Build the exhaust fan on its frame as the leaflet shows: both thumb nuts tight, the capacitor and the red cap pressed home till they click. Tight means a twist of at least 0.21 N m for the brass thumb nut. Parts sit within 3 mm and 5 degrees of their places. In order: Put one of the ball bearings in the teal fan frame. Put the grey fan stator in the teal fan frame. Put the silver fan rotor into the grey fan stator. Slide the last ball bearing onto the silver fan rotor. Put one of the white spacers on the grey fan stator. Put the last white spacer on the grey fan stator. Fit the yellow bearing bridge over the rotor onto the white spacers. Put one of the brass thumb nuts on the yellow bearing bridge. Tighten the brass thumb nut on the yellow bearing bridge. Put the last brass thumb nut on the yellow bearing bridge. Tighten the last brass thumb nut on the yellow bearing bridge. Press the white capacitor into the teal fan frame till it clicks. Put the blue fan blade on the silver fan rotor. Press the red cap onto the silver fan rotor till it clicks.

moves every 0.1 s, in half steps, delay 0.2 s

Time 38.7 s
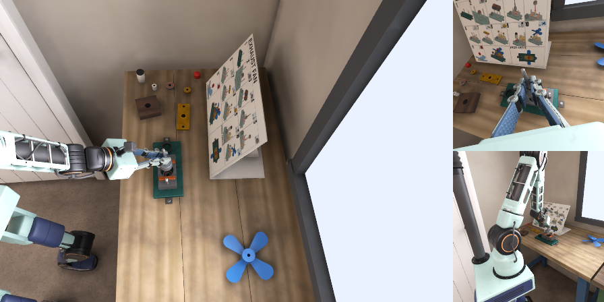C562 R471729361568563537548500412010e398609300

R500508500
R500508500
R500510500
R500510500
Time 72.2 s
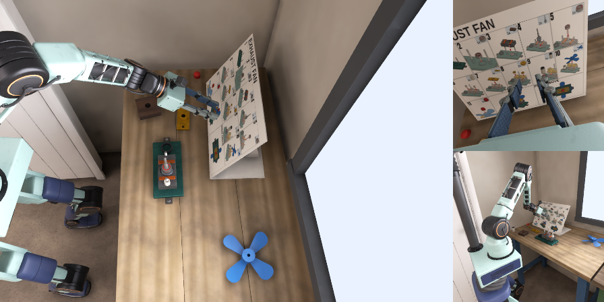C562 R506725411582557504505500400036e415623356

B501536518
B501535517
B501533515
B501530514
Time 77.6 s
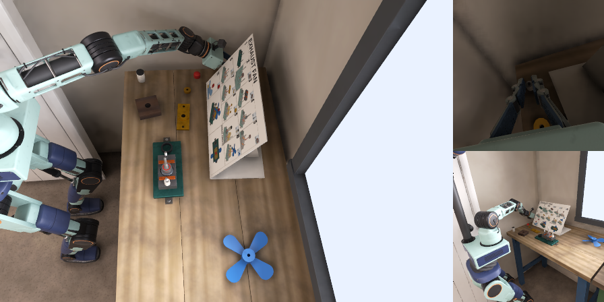C562 R539759482584554505506500400016e427684419

R490488500
R478474501
R456458497
R438452495
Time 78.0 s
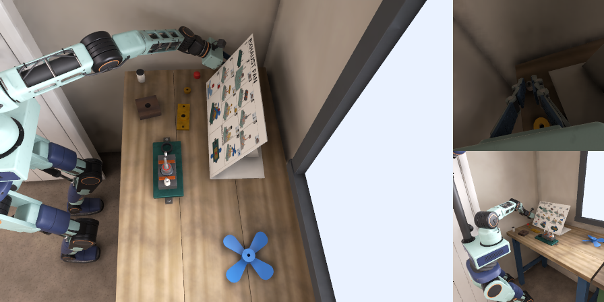C562 R538759482584554505506501400016e427682419

R419448493
R406450491
R400452490
R401454488
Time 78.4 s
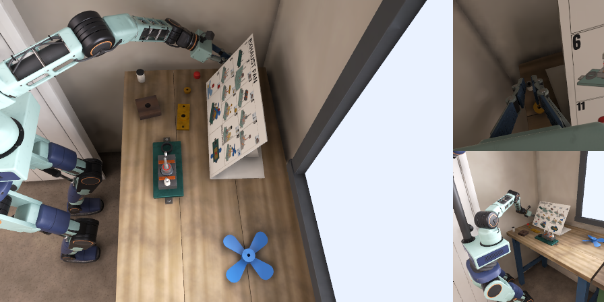C562 R525749481584554506506501400016e425662417

R405456475498504502500
R413460457498508502500
R428468431498512500500
R445478412498514500500
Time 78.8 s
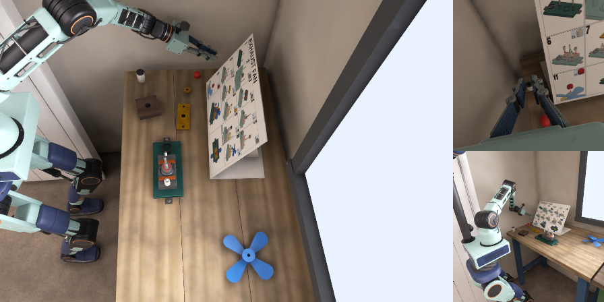C562 R504738478584554505506501400016e418643414

R459486400500514502500
R466490395500516502500
R469492394498518500500
R471494394498520500500
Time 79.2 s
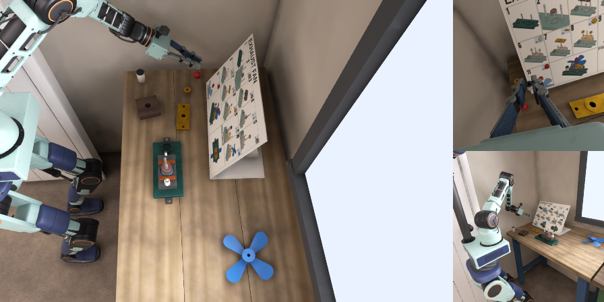C562 R491733460584554499498501400016e412629406

R471494392498520500500
R473496391498522500500
R475496393498524502500
R477498390500524502500
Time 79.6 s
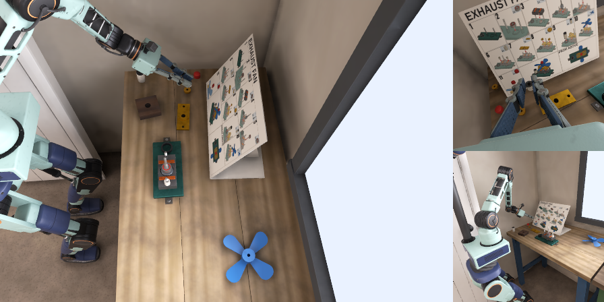C562 R484731436583554487485501401016e409621399

R478498388500526500500
R480498388498528500500
R481500390498528500500
R481500392500528500500
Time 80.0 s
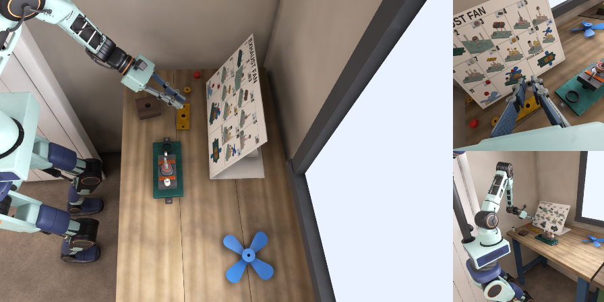C562 R478730412580554474468501405016e405615392

R482502395500528500500
R484500403500526500500
R487500419498522500500
R488500435498518500500
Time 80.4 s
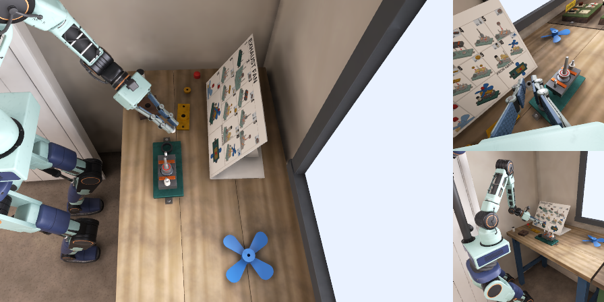C562 R474730388573554458449501414016e404613386

R493500457500512500500
R494500473500506500500
R497500486500504500500
hold
